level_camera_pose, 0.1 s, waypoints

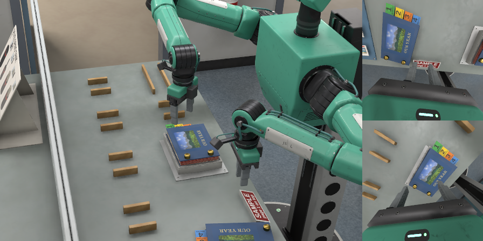R 32 992 1483, 1 100 -1, 54 0 84, 80. L 201 1010 1198, 0 100 0, -20 0 98, 30. Base. Camera 1170, 2 57 82, 100 -3 0
R508748621501600499554500584080 L550753549500600500480500598030 B500500500

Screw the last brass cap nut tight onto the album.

done
